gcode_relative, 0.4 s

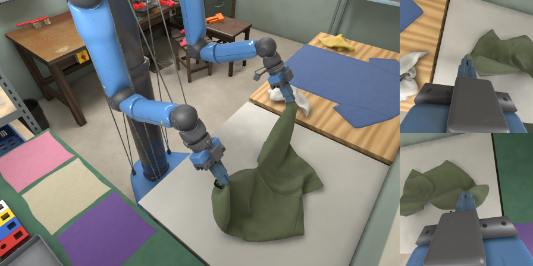R 544 -236 387, 62 0 -79, -1 -100 0, 3. L 548 235 386, 61 -1 -79, -2 -100 0, 2. Base. Camera 769 -619 1047, -44 54 -72, 80 60 -3

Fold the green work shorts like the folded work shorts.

T1 G91 G1 X-47.0 Y0.8 Z-47.9 A0.1 B5.5 C0.0 S5.6
T2 G91 G1 X-47.1 Y0.5 Z-47.0 A-0.1 B5.6 C0.1 S0.3
